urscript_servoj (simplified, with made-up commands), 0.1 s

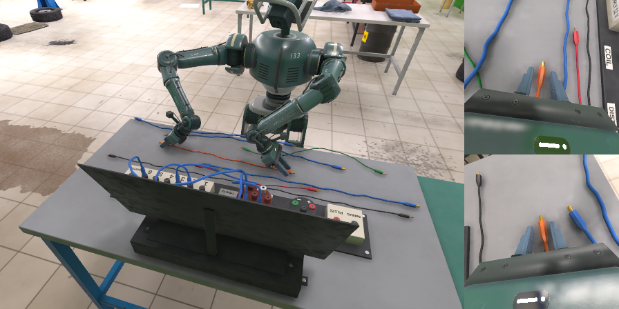R joints 94 54 -125 101 59 -96 -33, 421 -447 16, -5 -72 -70, -100 6 1, 32. L joints 98 -4 -131 79 96 -95 -15, 449 114 16, 4 70 -71, 100 -5 0, 32. Torso joints 436. Base. Camera 1279 110 779, -73 -20 -65, -27 96 1
right: servoj([1.6440, 0.9496, -2.1865, 1.7676, 1.0273, -1.6795, -0.5826])
right: rq_move(181)
left: servoj([1.7055, -0.0753, -2.2895, 1.3817, 1.6689, -1.6513, -0.2560])
left: rq_move(182)
set_torso([0.436])
set_base([0.000, 0.000, 0.0000])

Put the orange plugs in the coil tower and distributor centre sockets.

right: servoj([1.6393, 0.9452, -2.1863, 1.7593, 1.0329, -1.6761, -0.5889])
right: rq_move(255)
left: servoj([1.7027, -0.0781, -2.2906, 1.3789, 1.6690, -1.6499, -0.2549])
left: rq_move(255)
